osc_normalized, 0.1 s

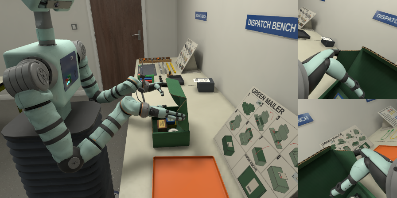R 524 -83 177, 79 54 -29, 56 -83 -1, 81, tips 14 -20 98, 17 106 95, 4 99 100. L 528 141 178, 77 -57 -30, -59 -80 0, 81, tips 13 22 97, 17 -109 92, 3 -101 99. Base. Camera 415 -852 585, 0 91 -41, 100 -3 -5

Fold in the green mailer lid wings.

[-0.027, 0.020, -0.002, -0.011, 0.006, 0.077, -1.00, 0.000, 0.000, 0.000, 0.000, 0.000, 0.000, 0.000, 0.000, 0.000, -0.027, -0.017, 0.001, 0.010, 0.013, -0.075, -1.00, 0.015, 0.001, 0.002, 0.000, 0.005, 0.006, 0.000, 0.000, 0.000, 0.000, 0.000, 0.000]
